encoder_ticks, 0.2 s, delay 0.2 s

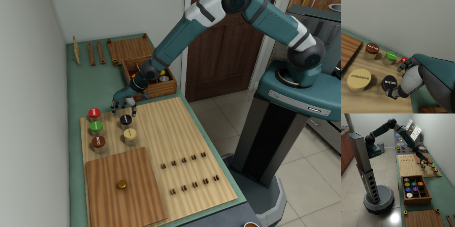R joints 55 51 89 1 9, 458 -534 104, 10 3 -99, 47 -88 2, 40, tips 15 9 125, 15 85 125, 6 43 74. Torso joints 750. Base. Camera 921 7 767, -60 -40 -70, -56 83 1
2674,2632,3061,2059,2150,40,15,9,125,15,85,125,6,43,74,750,0,0,2048

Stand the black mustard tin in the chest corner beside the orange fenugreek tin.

2674,2653,3058,2040,2151,37,15,12,125,15,81,125,6,43,74,750,0,0,2048
